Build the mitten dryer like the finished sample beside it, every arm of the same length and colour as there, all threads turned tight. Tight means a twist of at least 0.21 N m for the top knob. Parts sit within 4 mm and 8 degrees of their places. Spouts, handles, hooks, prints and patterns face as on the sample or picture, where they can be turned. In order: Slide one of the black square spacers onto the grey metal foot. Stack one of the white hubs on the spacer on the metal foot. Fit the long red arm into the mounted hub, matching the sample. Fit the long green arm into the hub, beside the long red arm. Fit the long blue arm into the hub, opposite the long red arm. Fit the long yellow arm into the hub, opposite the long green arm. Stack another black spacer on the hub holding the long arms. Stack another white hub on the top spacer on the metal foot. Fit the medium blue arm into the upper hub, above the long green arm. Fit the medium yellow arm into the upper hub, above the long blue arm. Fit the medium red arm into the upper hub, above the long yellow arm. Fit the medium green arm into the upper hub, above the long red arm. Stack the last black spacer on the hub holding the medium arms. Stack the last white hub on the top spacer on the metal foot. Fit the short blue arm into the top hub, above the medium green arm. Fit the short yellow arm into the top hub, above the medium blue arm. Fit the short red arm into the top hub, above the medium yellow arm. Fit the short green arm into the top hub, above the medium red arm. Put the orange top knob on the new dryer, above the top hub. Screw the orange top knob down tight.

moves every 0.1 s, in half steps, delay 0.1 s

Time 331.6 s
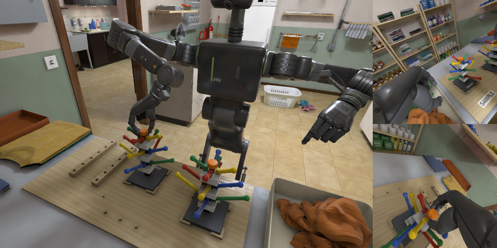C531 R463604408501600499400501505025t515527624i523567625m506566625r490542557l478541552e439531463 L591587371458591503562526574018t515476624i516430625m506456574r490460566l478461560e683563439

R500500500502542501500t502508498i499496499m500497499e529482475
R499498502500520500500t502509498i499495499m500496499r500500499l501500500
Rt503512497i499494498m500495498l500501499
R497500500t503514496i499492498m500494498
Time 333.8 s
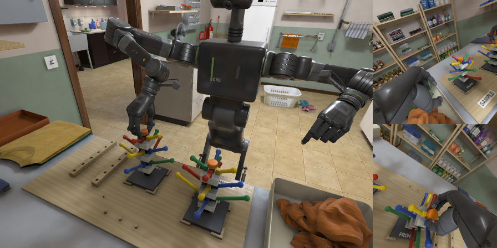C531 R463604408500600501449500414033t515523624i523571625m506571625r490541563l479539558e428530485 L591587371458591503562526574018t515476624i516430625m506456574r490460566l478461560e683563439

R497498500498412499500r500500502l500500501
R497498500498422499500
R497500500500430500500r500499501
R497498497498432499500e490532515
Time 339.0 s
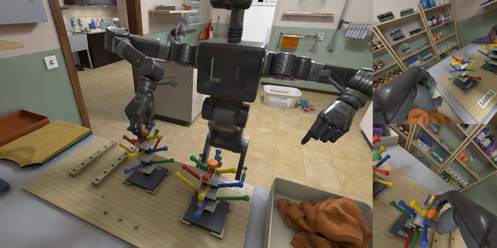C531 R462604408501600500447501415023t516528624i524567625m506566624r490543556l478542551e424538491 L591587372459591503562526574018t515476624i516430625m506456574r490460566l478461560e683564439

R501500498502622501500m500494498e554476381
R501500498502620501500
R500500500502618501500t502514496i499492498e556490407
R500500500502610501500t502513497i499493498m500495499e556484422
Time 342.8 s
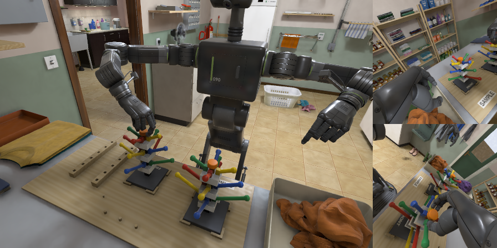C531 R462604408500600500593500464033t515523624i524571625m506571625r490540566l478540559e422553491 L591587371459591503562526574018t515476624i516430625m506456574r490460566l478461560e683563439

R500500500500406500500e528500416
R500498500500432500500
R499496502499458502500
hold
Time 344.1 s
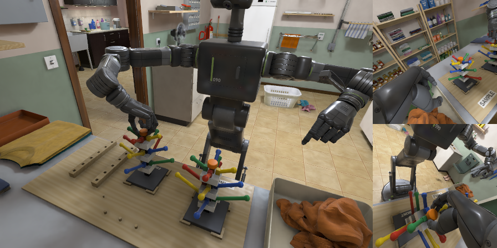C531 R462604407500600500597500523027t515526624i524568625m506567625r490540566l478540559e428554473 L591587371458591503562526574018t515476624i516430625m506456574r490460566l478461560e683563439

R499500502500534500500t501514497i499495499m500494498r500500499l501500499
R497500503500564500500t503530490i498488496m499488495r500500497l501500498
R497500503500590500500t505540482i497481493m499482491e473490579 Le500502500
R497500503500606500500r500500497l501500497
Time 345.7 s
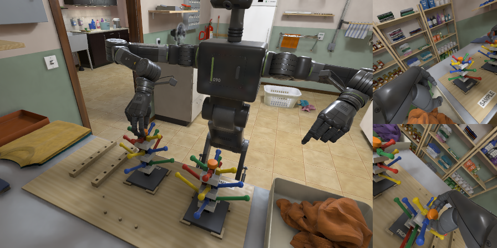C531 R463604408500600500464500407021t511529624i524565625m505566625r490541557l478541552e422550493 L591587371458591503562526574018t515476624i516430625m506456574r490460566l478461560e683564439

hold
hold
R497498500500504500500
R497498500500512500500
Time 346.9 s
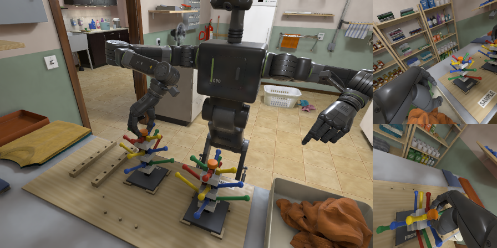C531 R463604408500600500409500458020t508530623i525564625m504565625r490543556l478541551e429548473 L591587371458591503562526574018t515476624i516430625m506456574r490460566l478461560e683565439

R496498502500508500500t520538481
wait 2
Rt522538481i496480492
R496500502t512520494i497489497m501490497
Rt499500500i499500500m500499500
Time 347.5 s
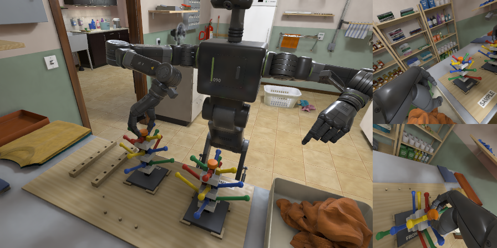C531 R463604408500600500406499466020t509530623i525564625m504565625r490543556l478541551e430548471 L591587371458591503562526574018t515476624i516430625m506456574r490460566l478461560e683564439

Rt500499500i500501500m500501500
Rt500499500i500502500m499502500
Rt501499500i500502500m500503500
Rt501499500i500503500m500503500
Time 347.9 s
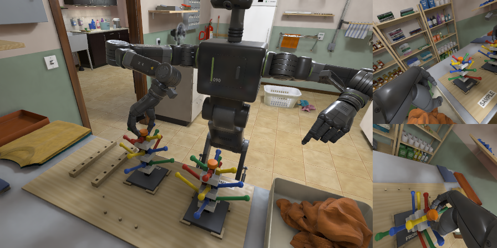C531 R463604408500600500406500467025t507527624i525567625m504567625r490543556l478541551e430548471 L591587371458591503562526574018t515476624i516430625m506456574r490460566l478461560e683564439

R499496502t504491500i499509500m501508500r500498503l500499503
R500492500t507487500i499510500m501510500r500497504
R500482500t506490500i499507500m501507500r500498506l501498506
R499470502500498500500t504496500m501503500l501499503e502474504
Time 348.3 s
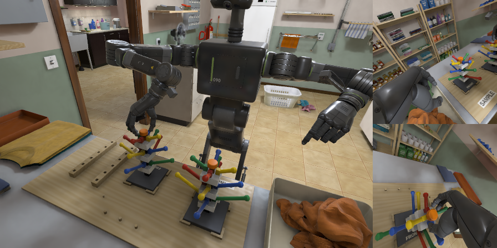C531 R463604408500600500406500467043t512518624i524576625m505576625r490541559l478540553e430548471 L591587371458591503562526574018t515476624i516430625m506456574r490460566l478461560e683564439

R494458511497494500500m501500500r500500503e496462520
R484450526494490501500t501501501r500500502l500500502e487464544
R472450547493484502500r500500502
R460450568487476503500r500500502
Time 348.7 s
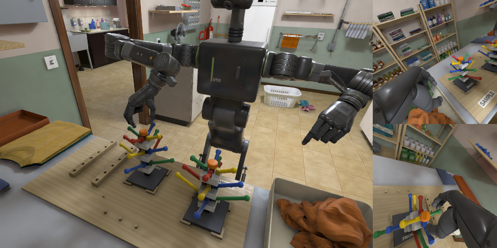C531 R461595410499600497407498462046t515516624i524577625m506577625r490540563l478539557e429542475 L591587371458591503562526574018t515476624i516430625m506456574r490460566l478461560e683564439

R448450584485470503500r500500502l501500502
R444454596483466502500r500500502
R444458593483466502500
R447462586484470500500l500500501
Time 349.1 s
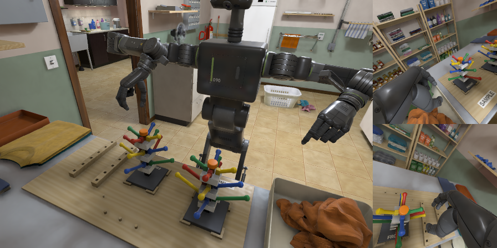C531 R451585427499599486418492443045t515516625i524577625m506577625r490540566l479539559e422544504 L591587371458591503562526574018t515476624i516430625m506456574r490460566l478461560e683564439

R459470565489476501500
R473480542493484499500
R483488520496492499500
R492496506
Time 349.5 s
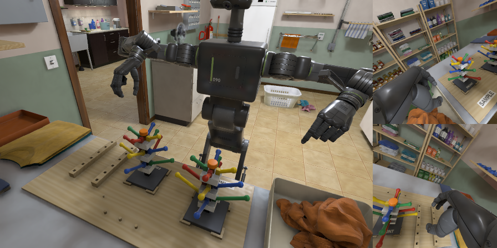C531 R444580439502598478427486433045t515516625i524577625m506577625r490540566l479539560e425553534 L591587372458591503562526574018t515476624i516430625m506456574r490460566l478461560e683564439

hold
hold
hold
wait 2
R498500496
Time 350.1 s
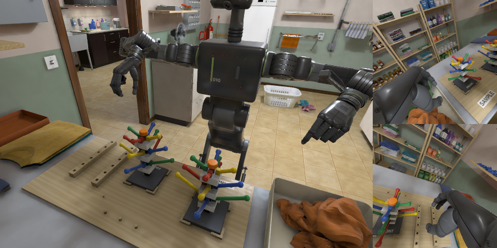C531 R443579440502598478428486432045t515516625i524577625m506577625r490540566l479539560e426554536 L591587372458591503562526574018t515476624i516430625m506456574r490460566l478461560e683564439

R497502495
hold
hold
R498498499500498500500
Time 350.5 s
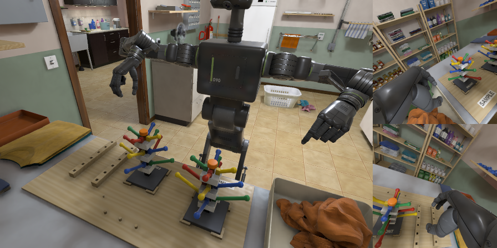C531 R443580439502598478428486432045t515516625i524577625m506577625r490540566l479539560e425554536 L591587372458591503562526574018t515476624i516430625m506456574r490460566l478461560e683564439

hold
hold
hold
hold
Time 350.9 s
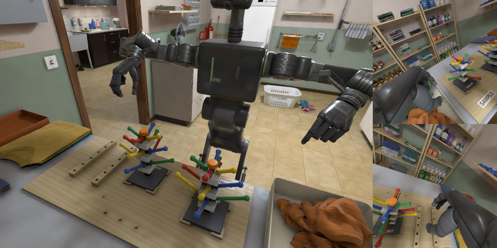C531 R443580440502598478428486432045t515516625i524577625m506577625r490540566l479539560e426554536 L591587372458591503562526574018t515476624i516430625m506456574r490460566l478461560e683564439

hold
hold
hold
hold
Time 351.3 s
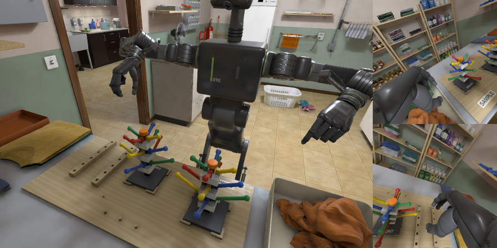C531 R443580439502598478428486432045t515516625i524577625m506577625r490540566l479539560e426554536 L591587372458591503562526574018t515476624i516430625m506456574r490460566l478461560e683564439

hold
hold
hold
hold
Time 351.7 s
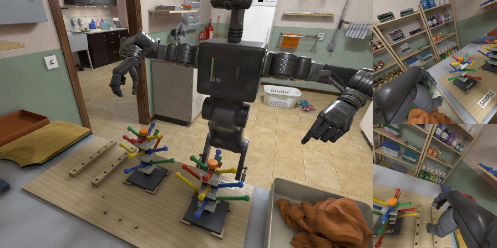C531 R443580439502598478428486432045t515516625i524577625m506577625r490540566l479539560e426554536 L591587372458591503562526574018t515476624i516430625m506456574r490460566l478461560e683564439

done
